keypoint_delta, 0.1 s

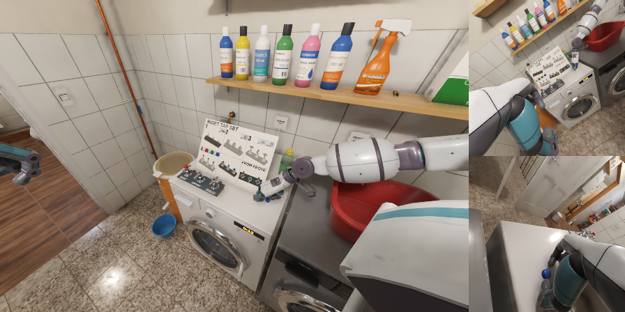R 156 622 480, -4 97 24, -99 0 -14, 19, tips 24 30 134, 25 85 134, 9 54 93. L -427 225 185, 0 100 0, -54 0 -84, 28, tips 24 -24 133, 25 -92 135, 9 -54 93. Base. Head -37 37. Camera 623, 0 60 80, 100 0 0

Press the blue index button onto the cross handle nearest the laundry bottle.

R501502500494499499505500500t500505500i500497501m500500499 L500500500498499497502499505t500500500i500500501m500500500 B500500500 E500500
